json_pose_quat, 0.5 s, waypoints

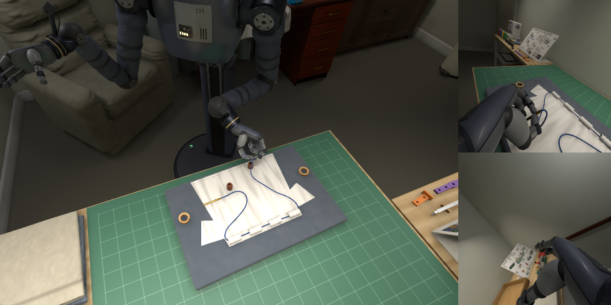R 511 -337 401, 89 41 -19, 43 -89 12, 96, tips 15 -12 123, 21 106 124, 4 106 125, -13 107 122, -28 104 102. L 382 273 97, 75 28 -60, 32 -95 -4, 0, tips 17 -38 106, 19 -53 108, 6 -45 62, -10 -43 56, -22 -42 51. Base. Camera 906 328 817, -59 -16 -79, -26 97 0
{"right": {"position": [0.511, -0.337, 0.401], "rotation": [0.096, -0.742, -0.210, -0.630], "gripper": 0.096, "thumb": [0.015, -0.012, 0.123], "index": [0.021, 0.106, 0.124], "middle": [0.004, 0.106, 0.125], "ring": [-0.013, 0.107, 0.122], "little": [-0.028, 0.104, 0.102]}, "left": {"position": [0.382, 0.273, 0.097], "rotation": [0.089, -0.884, -0.138, -0.437], "gripper": 0.000, "thumb": [0.017, -0.038, 0.106], "index": [0.019, -0.053, 0.108], "middle": [0.006, -0.045, 0.062], "ring": [-0.010, -0.043, 0.056], "little": [-0.022, -0.042, 0.051]}, "base": [0.000, 0.000, 0.000]}

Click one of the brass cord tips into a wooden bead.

{"right": {"position": [0.511, -0.336, 0.402]}, "left": {"position": [0.372, 0.312, 0.086], "rotation": [0.111, -0.930, -0.027, -0.349], "thumb": [0.018, -0.042, 0.105], "index": [0.020, -0.048, 0.104], "little": [-0.022, -0.042, 0.050]}}
